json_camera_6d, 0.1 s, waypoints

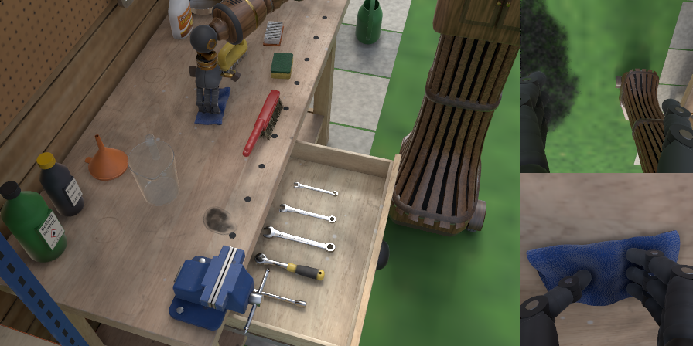R -144 -218 1679, 5 65 76, -19 75 -64, 39, tips 0 -27 143, 23 31 146, 0 30 146, -23 31 146. L 902 -134 1200, 5 62 78, -95 -22 23, 126, tips 0 76 145, 23 -74 147, 0 -74 147, -23 -74 147. Camera 1350, -5 -62 -78
{"right": {"position": [-0.144, -0.218, 1.679], "rotation": [0.981, 0.111, -0.157, -0.187, 0.749, -0.636], "gripper": 0.039, "thumb": [0.000, -0.027, 0.143], "index": [0.023, 0.031, 0.146], "middle": [0.000, 0.030, 0.146], "ring": [-0.023, 0.031, 0.146]}, "left": {"position": [0.902, -0.134, 1.200], "rotation": [-0.317, 0.752, -0.578, -0.947, -0.221, 0.232], "gripper": 0.126, "thumb": [0.000, 0.076, 0.145], "index": [0.023, -0.074, 0.147], "middle": [0.000, -0.074, 0.147], "ring": [-0.023, -0.074, 0.147]}}

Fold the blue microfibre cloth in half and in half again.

{"right": {"position": [-0.144, -0.219, 1.682], "rotation": [0.982, 0.106, -0.156, -0.182, 0.749, -0.637], "gripper": 0.000, "thumb": [0.000, 0.000, 0.133], "index": [0.023, 0.014, 0.142], "middle": [0.000, 0.014, 0.143], "ring": [-0.023, 0.014, 0.143]}, "left": {"position": [0.901, -0.136, 1.201], "rotation": [-0.315, 0.752, -0.579, -0.948, -0.219, 0.232], "gripper": 0.126, "thumb": [0.000, 0.076, 0.145], "index": [0.023, -0.074, 0.147], "middle": [0.000, -0.074, 0.147], "ring": [-0.023, -0.074, 0.147]}}
